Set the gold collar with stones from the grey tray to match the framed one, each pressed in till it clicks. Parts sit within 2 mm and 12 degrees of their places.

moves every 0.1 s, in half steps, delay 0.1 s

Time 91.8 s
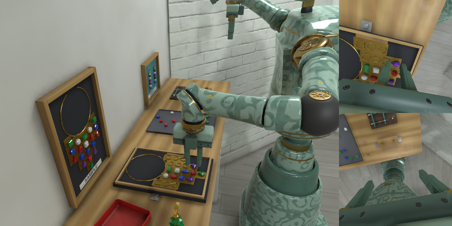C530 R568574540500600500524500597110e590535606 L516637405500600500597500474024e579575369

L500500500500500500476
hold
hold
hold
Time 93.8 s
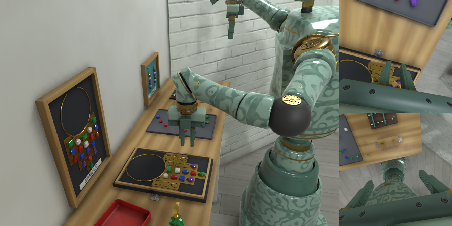C530 R567574540500600500524500597110e590535606 L511632434501600500599499484021e561583382

L481500619501488502500
L481500619500488500500
L479500620500488500500
L479500620503488501500
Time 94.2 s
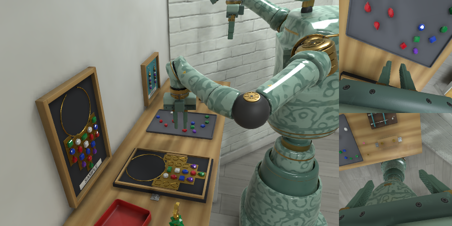C530 R567574539500600500524500597110e590535606 L507632457501600499600499493021e546585400

L481500619503488501500
L483506611501488502500
L483512601501490502500
L488518581501492502500
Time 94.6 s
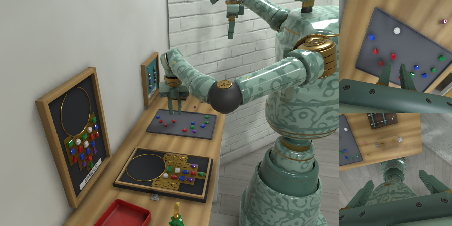C530 R567574540500600500524500597110e590535606 L503633482500600499600500502021e537586422

L490524563501494502500
L492526540503496501500
L495524522
L498514508500498500500
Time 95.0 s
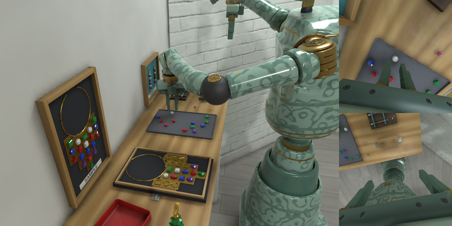C530 R567574540500600500524500597110e590535606 L501639495500600500600500506021e536589432

hold
hold
hold
L500512500
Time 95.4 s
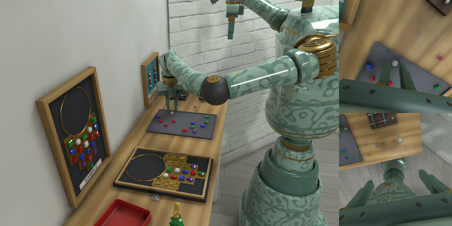C530 R567574540500600500524500597110e590535606 L501639496500600500600500506021e536589432

L498520501500502500500
L500514500
L502504499501500502487
L502500499501500502500
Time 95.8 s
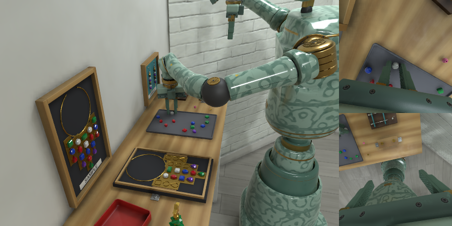C530 R567574540500600500524500597110e590535606 L500642496500600500600500506015e537591433

hold
hold
L500498500
L500486500
L501472497
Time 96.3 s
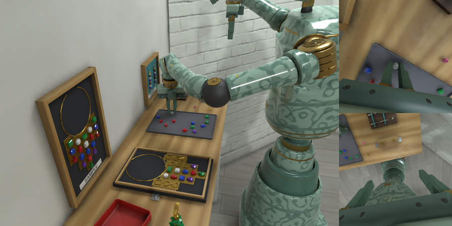C530 R567574540500600500524500597110e590535606 L500640496500600500600500506014e537590432

L501466483500498500500
L501466464500494500500
L499468432499488498500
L498474400499484498500
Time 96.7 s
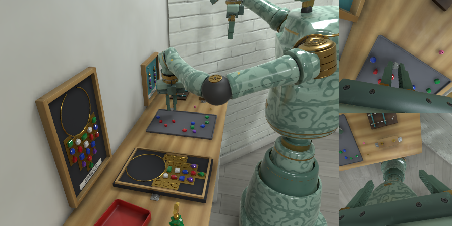C530 R567574540500600500524500597110e590535606 L500634487500600500599500511014e537586424

L499484387500482500500
L500494384500482500500
L500500384499482498500
L498500385499482498500
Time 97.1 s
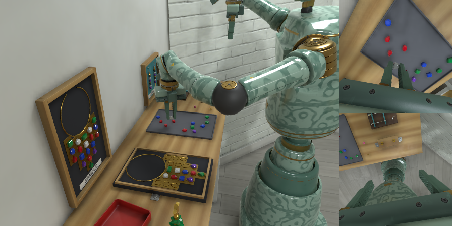C530 R567574540500600500524500597110e590535606 L499632459500600500597500526014e544583404

L499500387499482498500
L499498387500482500500
L499498387498482501500
L500500388497484499500
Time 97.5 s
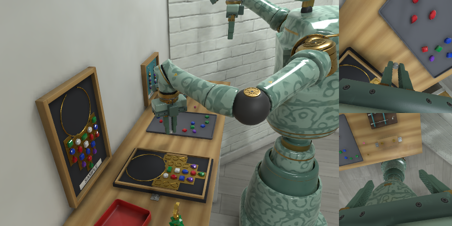C530 R567574540500600500524500597110e590535606 L499632434500600500592500539014e554581389

L500504396500484500500
L499508406500484500500
L499510420498488501500
L501514438498490501500
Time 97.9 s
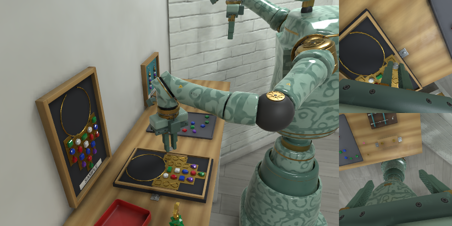C530 R567574539500600500524500597110e590535606 L499634416500600500588500547014e562580380

L500516460
L501512476500496500500
L501508490
hold
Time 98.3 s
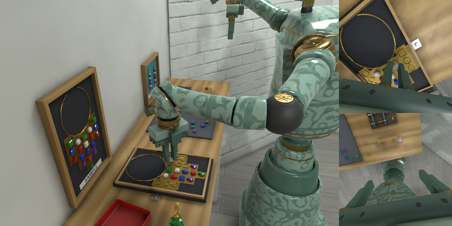C530 R567574540500600500524500597110e590535606 L499637410500600500586500551014e565580378

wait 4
L501498502
hold
hold
hold
L500506500
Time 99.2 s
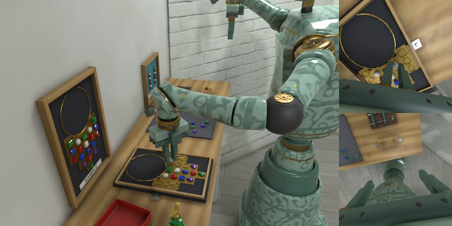C530 R567574540500600500524500597110e590535606 L499637410500600500586500551014e565580378

L500514500
L500514500
L502508499
L501504502
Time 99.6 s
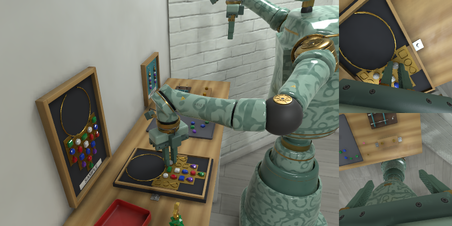C530 R568574540500600500524500597110e590535606 L499639410500600500586500551014e564581379

L501504502500500500510
L501504502499500498506
hold
L499502498
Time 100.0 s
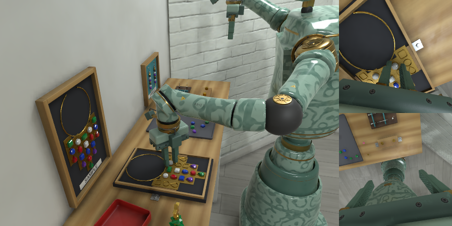C530 R568574540500600500524500597110e590535606 L499640410501600500586500551020e564581379

L499500498
L499490498
L500482500
L502484499
